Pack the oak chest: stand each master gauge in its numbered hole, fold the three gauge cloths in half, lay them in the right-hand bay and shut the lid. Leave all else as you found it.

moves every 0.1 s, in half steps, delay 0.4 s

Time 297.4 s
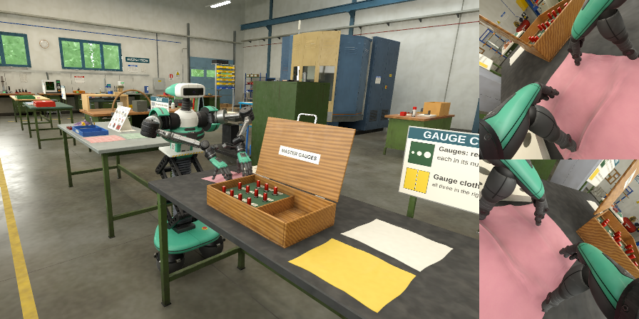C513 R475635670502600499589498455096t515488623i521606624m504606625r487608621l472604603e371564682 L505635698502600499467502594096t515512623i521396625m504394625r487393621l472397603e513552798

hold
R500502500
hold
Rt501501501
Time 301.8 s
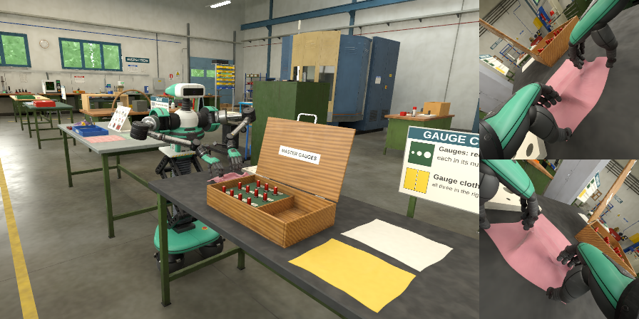C513 R467633684517598491588480457060t515509624i521584626m504584625r488585622l472587610e356567682 L491633714507598482467519592060t515491624i521416625m504416625r488415622l472414609e518555814

R500516500 L501514502
hold
hold
L503514498
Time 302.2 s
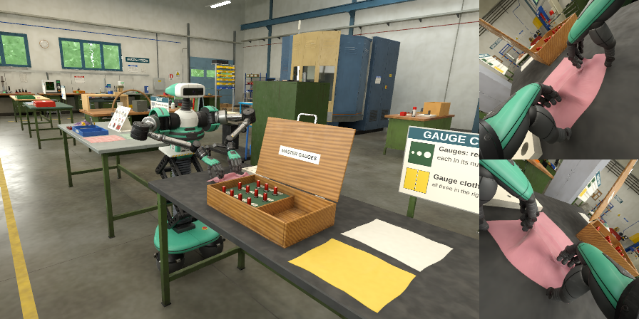C513 R467635683517598491588480457060t515509624i521584626m504584625r488585622l472587610e357568682 L491635714507598482467519592060t515491624i521416625m504416625r488415622l472414609e518556813

Rt502498501 Lt502502500
Lt502502500
R498514501 L501514502t502503500
R496514505 L500512503
R493514511t503497500 L496512508t503503501
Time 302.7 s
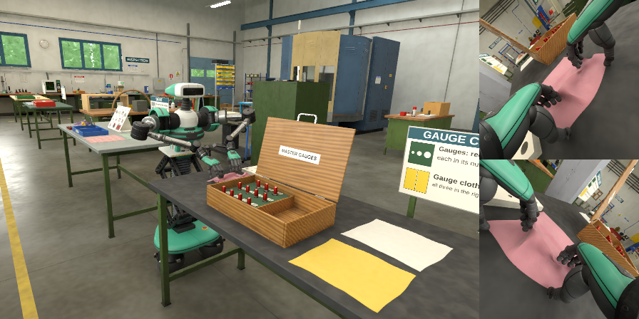C513 R467635684517598491588481457059t514510624i521584626m504584625r488585622l472587610e357568682 L490636715507598483467519593058t514489624i521416625m504416625r488415622l472414609e518556813

R490512513 L493510511t503504501
R488510517t505493500 L490510513t503506501
R486508518t506490500 L487508513t504508501
R486508521t506488501 L485508514t505511501
R486506518t506487500 L487508515t505513501
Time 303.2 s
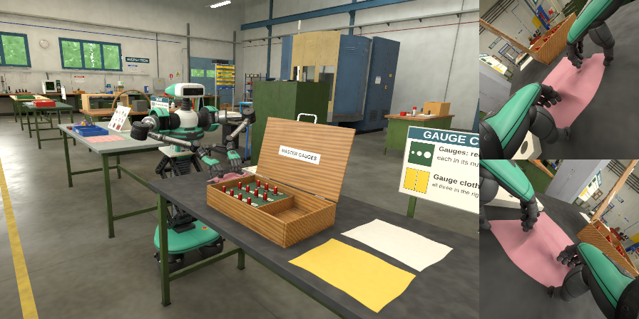C513 R466635684517598491588481457057t513512625i521584626m504584625r488585622l472587610e357568682 L490636715507598483467518593057t514488624i521416625m504416625r488415622l472414609e518557813

R488506520t505487500 L487506515t505514500
R486506518t504487500 L487506515t504515500
R486506518 L487506515
R486504518t503489500 L487506515t502513499
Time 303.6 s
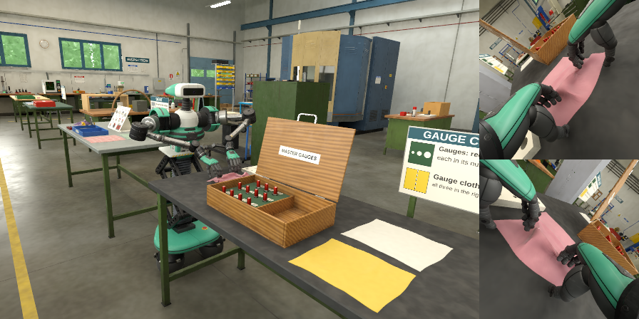C513 R464636687517598491588481457054t514515624i521584626m504584625r488585622l472587610e355569682 L489636717507598482467519593053t514484624i521416625m504416625r488415622l472414609e518557815

R486504518t502490500 L487506515t502512499
R486504518t501492500 L488506514e501502504
R488504514t500494499 L490506513t501508499e500498500
R491504512t499496499 L493506511t500507500
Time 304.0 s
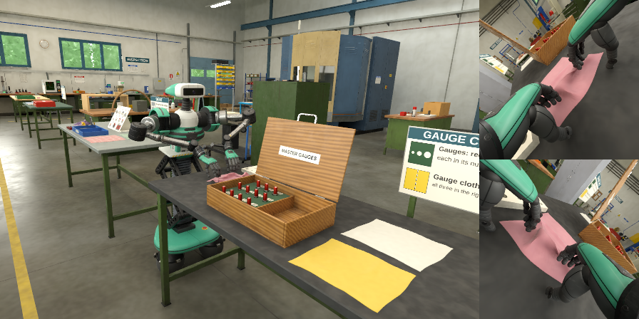C513 R462635690517598491588481457060t517509624i521584626m504584625r488585622l472587610e353569682 L486635719507598482467519592059t517490625i521416625m504416625r488415622l472414609e518558816

Rt499497500 L495506506
Rt499497500 Lt500506500
Rt499499500 Lt500505500
hold
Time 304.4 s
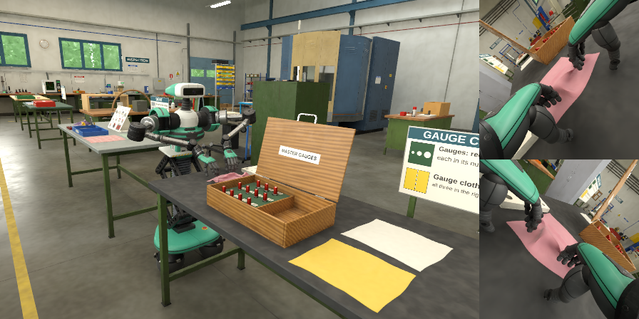C513 R460635693517598491588481457065t518505625i521584626m504584625r488585622l472587610e352569682 L484635721507598482467519592063t517494624i521416625m504416625r488415622l472414609e518557817

Rt499500500 Lt500503499
Rt499500500
Rt498501500 Lt500502500
hold
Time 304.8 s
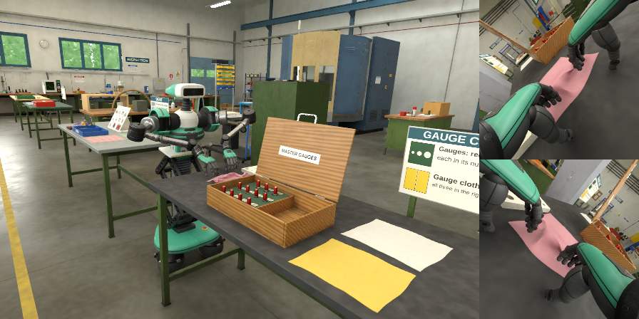C513 R459635694517598491588481457064t516506624i521584626m504584625r488585622l472587610e351570682 L484635722507598482467519592063t516494625i521416625m504416625r488415622l472414609e518557817

Rt498502500 Lt499501500
Rt498502500 Lt499500500
R499496498t498503500 L501498502
R500486497 L502490499t499500500
R508476491t500502500 L507478492t500499500
R518472484 L512470483t500498500
R531478471e520480497 L521476468t500498500
R541490461 L528490455t500498500
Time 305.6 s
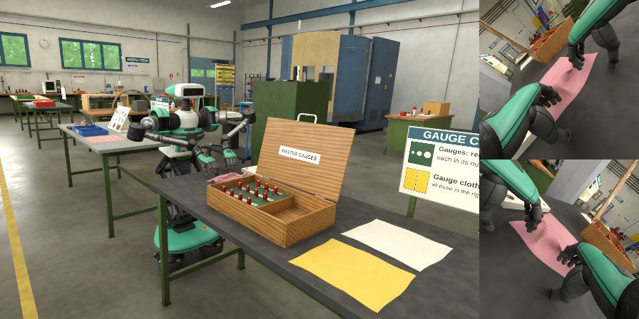C513 R459635695517598491588481457062t515508624i521584626m504584625r488585622l472587610e351570682 L483635723507598483467519593062t515493624i521416625m504416625r488415622l472414609e518557817

R546500454 L532500450
R544504456 L532504450e495498471
R536508465 L525506460e495498474
R526512475 L517514476e496502482
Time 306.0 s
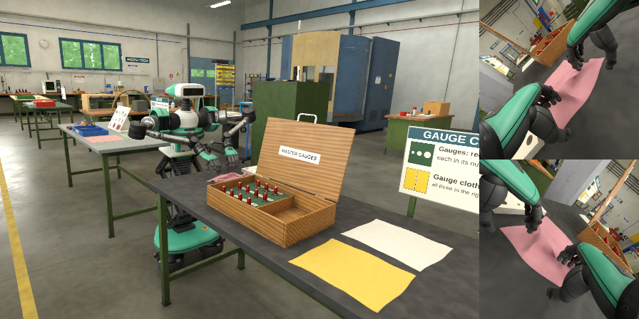C513 R463630690517598491588481457060t514509624i521584626m504584625r488585622l472587610e353567682 L487630718507598482467519592061t515492624i521416625m504416625r488415622l472414609e518555817

R513518487 L507518489
R505516496 L502516496
R498516501 L498514501
R500512500 L500508500
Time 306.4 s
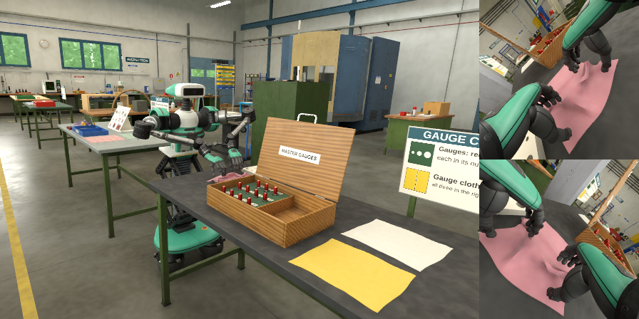C513 R472631682517598491588481457060t514509624i521584626m504584625r488585622l472587610e360566682 L492632709507598483467519593060t515491624i521416625m504416625r488415622l472414609e517554811

L500506500
hold
Rt501500500
hold
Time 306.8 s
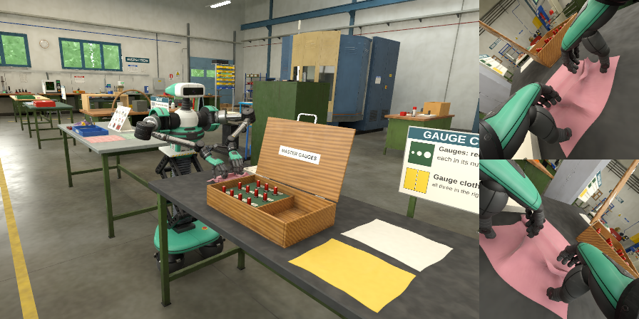C513 R473635681517598491588481457060t514509624i521584626m504584625r488585622l472587610e362568682 L493635708507598482467519592060t515491624i521416625m504416625r488415622l472414609e517556809

hold
R498502501t501500500 L501502502
R498504501 L501504502
R500504500 Lt501500500
L500504500
Rt502499500
R500504500
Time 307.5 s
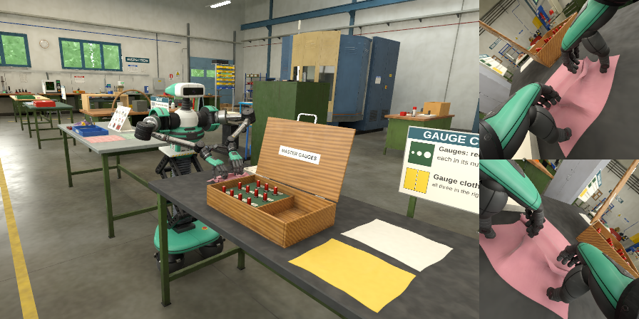C513 R473635681517598491588481457060t514509624i521584626m504584625r488585622l472587610e362568682 L493635708507598482467519592060t515491624i521416625m504416625r488415622l472414609e517556809

L500504500
R494504505 L496504505
R490504510 L493504511t500501500
R487504513 L490504513t501503501
R487502515t502496501 L491504515t501505501
R485502517t502494501 L489504516t501507501
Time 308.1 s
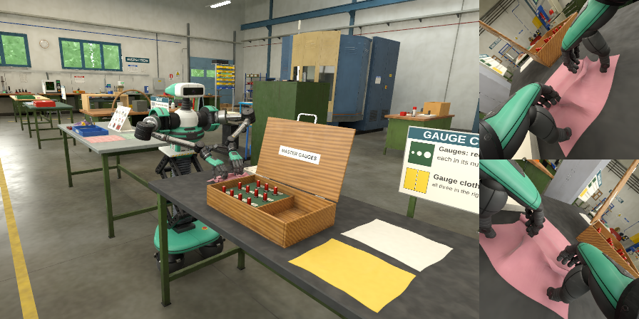C513 R473635681517598491588481457060t514510624i521584626m504584625r488585622l472587610e363568682 L493635708507598483467519593059t515490624i521416625m504416625r488415622l472414609e517556809

R485502517 L489504516t501509500
R485504514t502493500 L489504516t501510500
R485504514t501493500 L489504516t502511500
R485504514t501492500 L489504516t502511500
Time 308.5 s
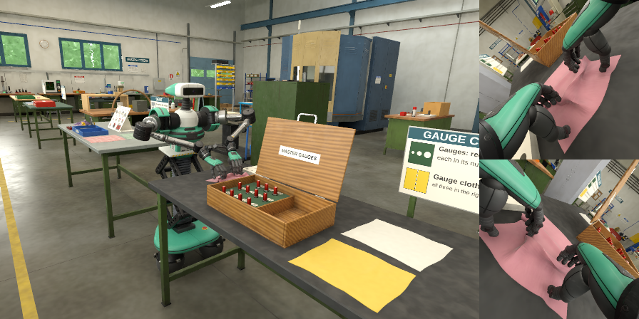C513 R471635683517598491588481457056t515513624i521584626m504584625r488585622l472587610e361568682 L492635710507598482467519592054t514485624i521416625m504416625r488415622l472414609e517557810

R487504515t501492499 L489504516t502512499
R489504511t501491499 Lt502512499
Lt502511499
L497504502t501510500
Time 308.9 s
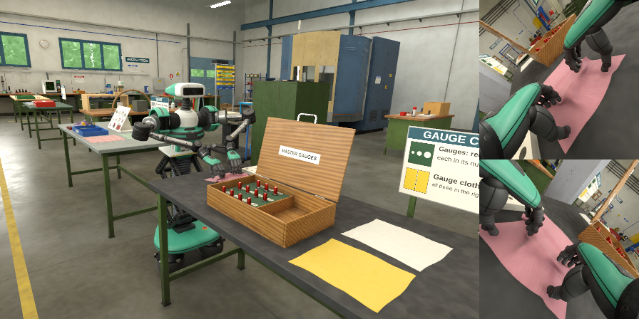C513 R468635685517598491588480457057t516512625i521584626m504584625r488585622l472587610e358569682 L490635713507598482467519592055t514486625i521416625m504416625r488415622l472414609e517557812

hold
Rt500494500
hold
L498506504
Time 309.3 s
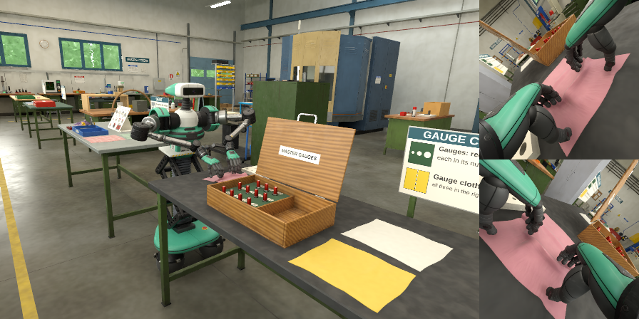C513 R466635687517598491588480457060t516509624i521584626m504584625r488585622l472587610e357569682 L489635714507598482467519592059t515490624i521416625m504416625r488415622l472414609e518557813

hold
Rt499494500
Lt501507500
R493504508t499495500 L496506511
R488504514 L492506516
R485504517 L493506521e502500509
R484504518 L492506522
R485504519 L492506522
R485502519 L492504522
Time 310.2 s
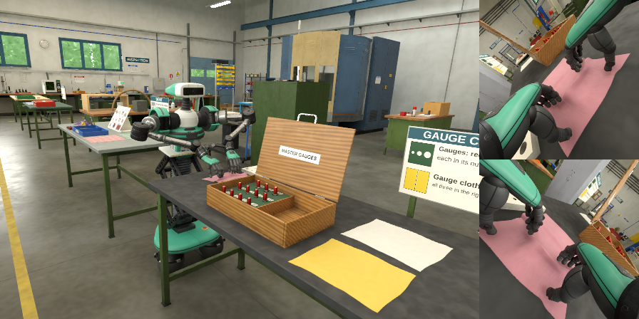C513 R466635688517598491588481457060t515509624i521584626m504584625r488585622l472587610e357569682 L489635715507598482467519592059t515490625i521416625m504416625r488415622l472414609e518557813

R485504519 L493504523t500511499
R485504519t501493500 L493504523
R484504518e491498502 L493504521t498510499
R484504518t501493500e491496502 L495504519
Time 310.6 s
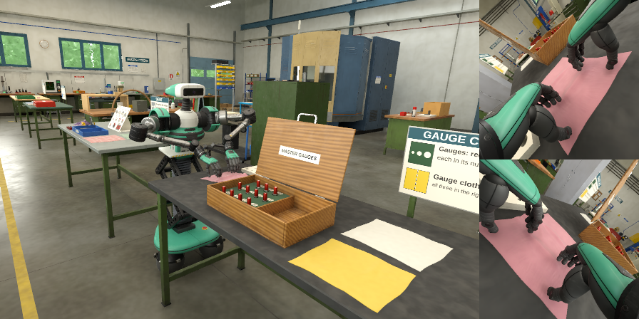C513 R463635691517598491588481457059t514510624i521584626m504584625r488585622l472587610e354570682 L487635718507598482467519592058t516489625i521416625m504416625r488415622l472414609e518557815

R489504511 L495504514
R493504508 L497504510t497507499
Lt498506500
L500504503t498505500
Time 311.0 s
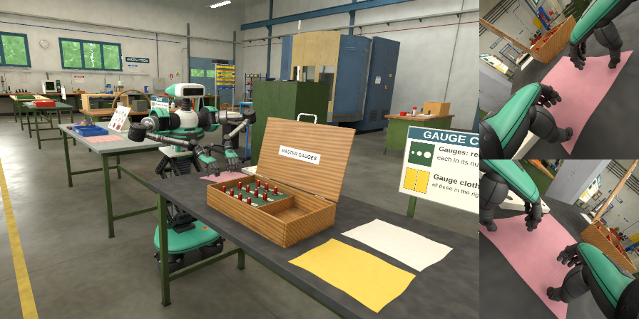C513 R460635694517598491588481457060t515510624i521584626m504584625r488585622l472587610e353570682 L486635722507598482467519592061t517492624i521416625m504416625r488415622l472414609e519558818

Lt498504500
R498500501 L500500503
R498494501 L501494502t498503499
R498484501 L501484502t498503500
R498478501t500499500 L500476500t499500500
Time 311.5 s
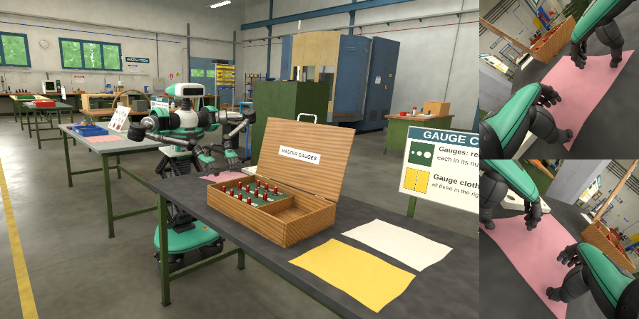C513 R459635695517598491588481457060t515509624i521584626m504584625r488585622l472587610e352569682 L485635723507598482467519592062t516494624i521416625m504416625r488415622l472414609e519558819

R500482500t500504500 L498480501t501496500
Rt500505500 Lt501495500
L500498500
Rt499503500
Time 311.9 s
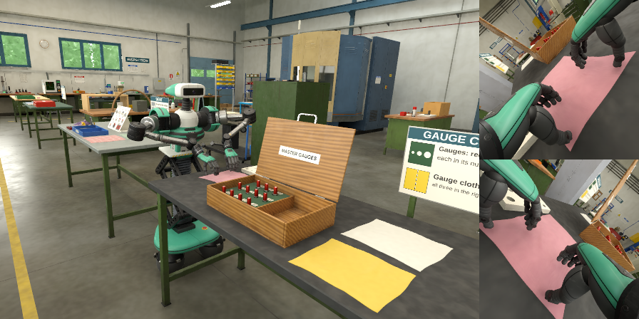C513 R459633695517598491588481457066t515503624i521584626m504584625r488585622l472587610e351569682 L486633724507598482467519592065t513496624i521416625m504416625r488415622l472414609e519557820

hold
Rt500501500
R505496496t500495500i500505500m500506500r500506500l501502500 L505496494t501504500i500495500m500495500r500495500l501496499
R513488485502500503500t500489500i500511500m500511500r500511500l501507498 L518490481504500502500t501510500i500489500m500489500r500489500l500491498
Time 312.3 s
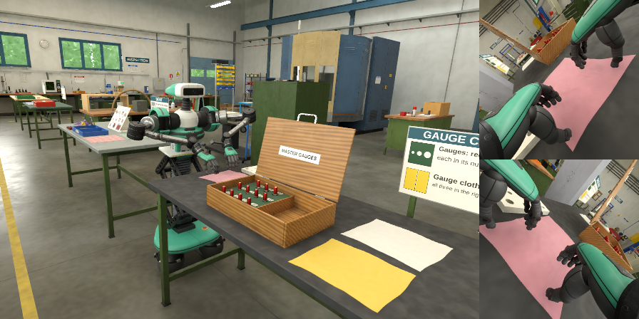C513 R459632695517598491588481457062t516508624i521584626m504584625r488585622l472587610e351568682 L485632724507598482467519592061t514492624i521416625m504416625r488415622l472414609e518556821

R523486472503500508500t500484500i500514500m500515500r500513500l500512495 L531488468508500504500t500515500i500485500m500485500r500485500l500488496e494474479
R534494459506500511500i500509500m500511500r500510500 L542494457511500504500t500512500i500488500m500488500r500488500l500490496
R542500452506500511500i500506500r500507500l499507497 L546502452511500504500t500507500i500494500l500494497
R543504448506500511500 L549504449512498506500
R543502448506498511500m500501500 L549502449512498506500
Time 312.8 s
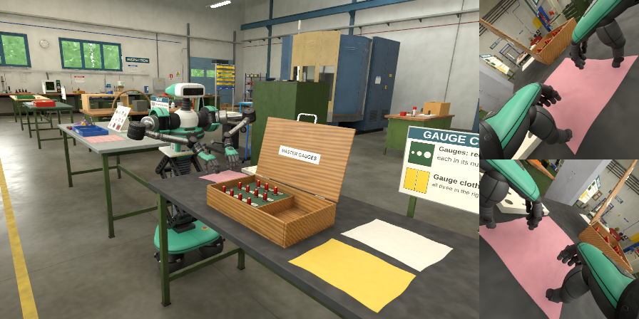C513 R460631695517598491588481457066t515507624i521587626m504588625r488588622l473589609e352567682 L486631723507598483467519592065t515493624i521413625m504413625r487412622l473411609e518555820

R542504450507500512500 L548502450511498504500e486484453
R538504455506500511500 L543502454510500503500
R530502464503500508500 L535500463508500504500
R520500477501500504500 L523500477
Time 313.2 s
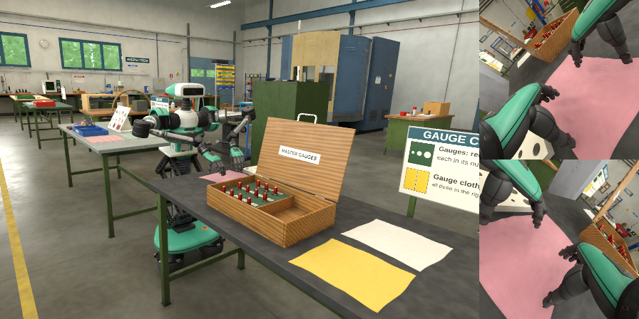C513 R468630685509600495589490456094t515492624i521601626m504601625r487602622l472599605e360564682 L496631713503600491466509594094t515508624i521399625m504399625r487398622l472401605e517551813

R510500490501500502500 L510500490
R502500499
hold
hold
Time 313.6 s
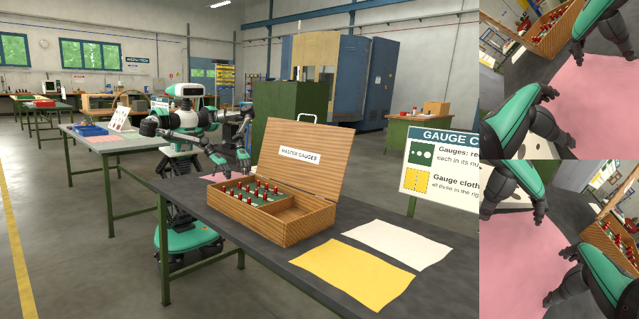C513 R475631676501600500590499457094t515492624i521601626m504601626r487602622l472601604e370563682 L504631704500600499466501594094t515508624i521399625m504399625r487398622l473401605e514549804

hold
hold
hold
hold
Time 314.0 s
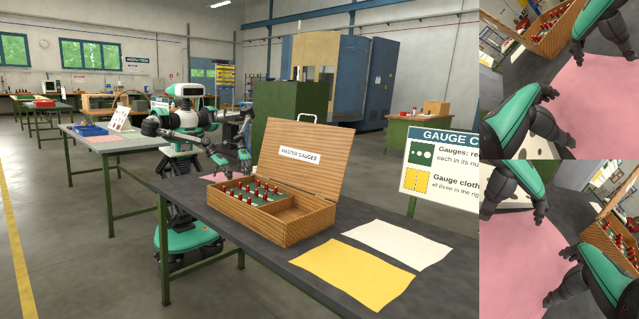C513 R476631675500600500590500457094t515492624i521601626m504601626r487602622l472601604e371563682 L506631703500600499466500594094t515508624i521399625m504399625r487398622l473401605e514549803

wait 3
R496506501500496500500 L494506505502496499500
R491514502500494500500 L489512509502494499500
R488520504500494500500 L483520511500494500500
R490520503500494500500 L483522511500494500500
R494518502 L488520507
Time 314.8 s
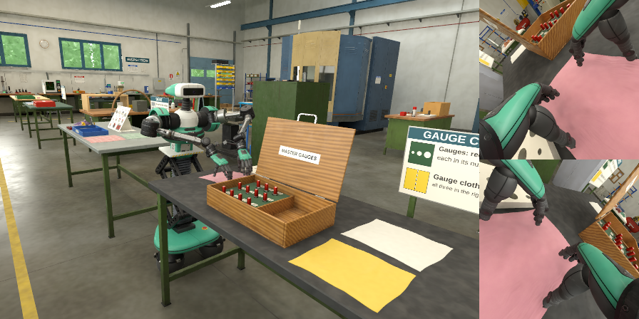C513 R476631675500600500590500457094t515492624i521601626m504601626r487602622l472601604e371563682 L506631703500600499465501594094t515508624i521399625m504399625r487398622l473401605e514549803

R498514501 L496514501500498500500
R500510500 L500512500
R500508500 L500508500
Rt500501500i500502499r500498500l500499500 L500504500
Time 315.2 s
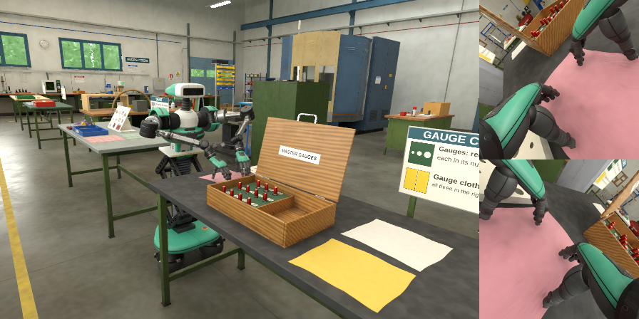C513 R474635675500600500592500461094t515492624i521601626m504601626r487602622l472601604e370565682 L503636705500600500461500592094t515508624i521399625m504399625r487398622l473401605e514551803

Rt500506501i500499500m500499500r500495500l500497501
Rt500511502i500497501m500497500 L500502500m500500501
Rl500498501
Rt500507501i500501499r500499500
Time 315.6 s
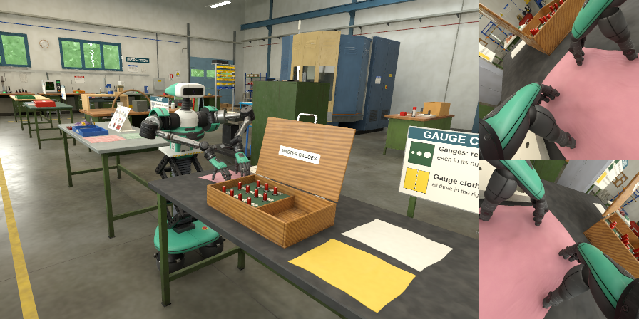C513 R474637675501600500592499461094t515492624i521601626m504601625r487602622l472601604e370566682 L502637705500600500461500592094t515508624i521399625m504399625r487398622l473401605e514552802

Rt501507501i500499500r500499500 Lt500497500i500503500m500503500r500502500l500503502
Rt501520502i500493501m500495500 Lt500491500i500509500m500509500r500508500l500508503
Rt502535500i500486502m500490500r500499500 Lt500488500i500512500m500512500r500512500l500510504
Rt502539498i500484502m500489500r500499500l500499501 Lt500488500i500511500m500512500r500511500l500508502
Rt502532496i500488500m500492500r500498500l500498501 Lt500487500i500511500m500512500r500512500l500508501
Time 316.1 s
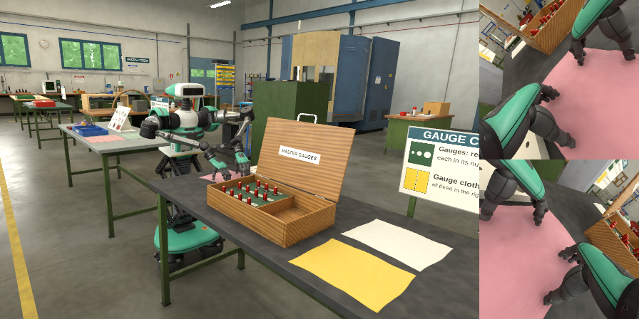C513 R474637675500600500592500461088t515496625i521598626m504600625r487597622l472597606e370566682 L502637705501600500461501592094t515508624i521399625m504399625r487398622l473401605e514552802

Rt502524492i500488497m500490499r500495500l500496502 Lt500487500i500511500m500512500r500512500
Rt502521489i500480493m500481498r500490500l501491503 Lt500488500i500504500m500512500r500506500l500505500
Rt501514491i500480492r500486500l501487502 Lt500495500i500505500m500511500r500505500l500505500
Rt501512495i500479493m500480498r500484500l500484501 Lt501496500i500504500m500505500
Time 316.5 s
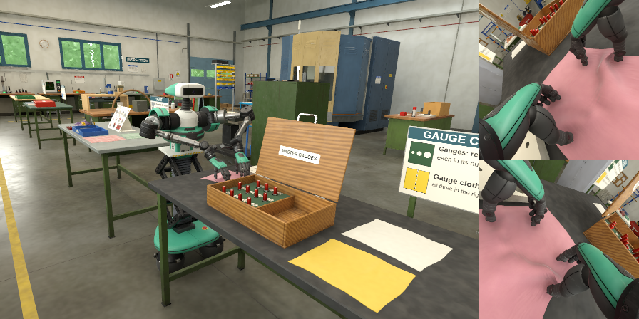C513 R474636675500600500592500461052t515520627i520583629m504590625r488596622l472597606e370566682 L502637705501600500461501592073t515497624i521412626m504407625r487410622l473411609e514552802

Rt499498502i500493498m500489499r500483500l500484500 Lm500505500
Rt498491505i500498500m500496500r500483500l500485500 Lt501496500
Rt498489506i500499501m500499501r500487500l500488500 Lt501493499i500504499m500502499r500504500l500503500
Rt498489505i500501501 Lt502479497i500512498m500506499r500505500l500504500
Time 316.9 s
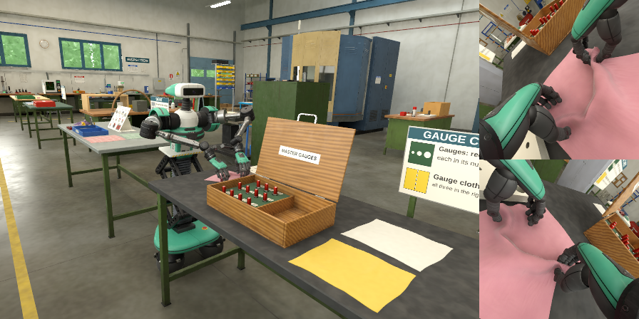C513 R474637675501600500592499461009t518548617i520568625m504575624r488588622l473590609e370566682 L502637705500600500461501592055t514488624i521419626m504417625r488420622l473418609e514552802

Rt499492503r500496500l500496500 Lt503467492i499518496m500509498l500504500
Rr500497500l500497500 Lt502473494m500509499r500504500l500504500
Rt500496501 Lt500491498i500507499m500508499r500507500l500507500
Ri500502501 Lt499505503i501501502r500508500l500508500
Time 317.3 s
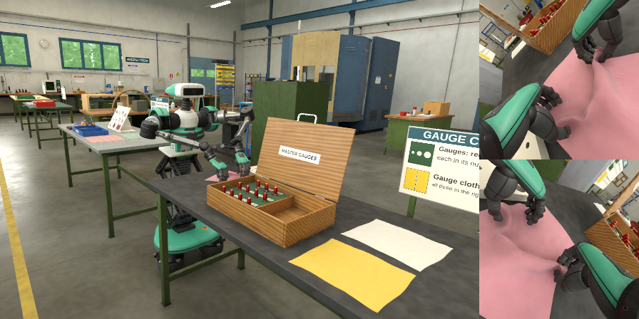C513 R474637675500600500592500461005t516543620i520562624m504564624r488565622l473567609e370566682 L502637705500600500461501592050t515486624i521422625m504421625r488423622l473422609e514552802

Rt500496502 Lt499510504i501499502m500504500r500507500l500507500
Lt499508503m500503501r500505500l500505500
Rt500496501 Lt499506502i500499501r500504500l500504500
Rt500496501m500499501r500499500l500499500 Lt499505502i500498501r500503500
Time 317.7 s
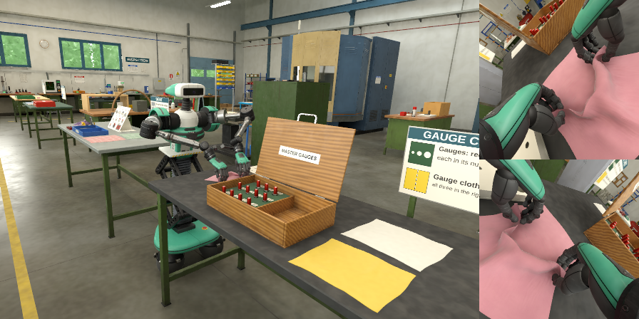C513 R474637675500600500592500461012t515537622i520563624m504563624r488560622l472562609e370566682 L502638705500600500461500592007t517457618i520440622m504429624r488430622l472428609e514552802

Ll500502500
Lt500504501m500502501r500502500l500502500
Rl500499500
Lr500502500
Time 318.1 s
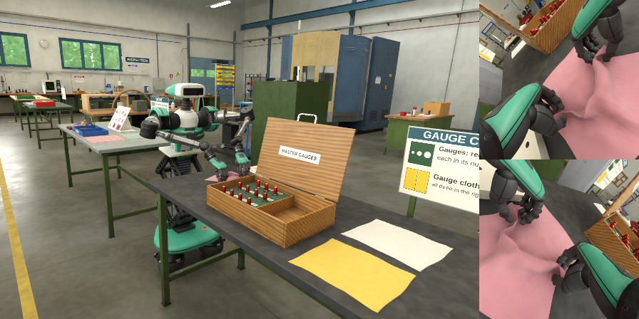C513 R474637675500600500592500461013t515536623i520564625m504563625r488560622l472562609e370566682 L502637705500600500461500592016t516467623i521439624m504433625r488438622l472436609e514552802

Ll500501500
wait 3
R500504497497500492500 L501502502493500498500t500502501
R501502494493500485500 L504500499485500494500
R504502492495500486500r500499500 L506500495486500495500e505508509
R508504491e502500499 L511502489t499503501i500496501m500498500r500491500l500491500e498502497
R513504485t498492500i501503500m500506500r500509500l500510500 L516504485t498508500i500490501m500492500r500488500l499486500
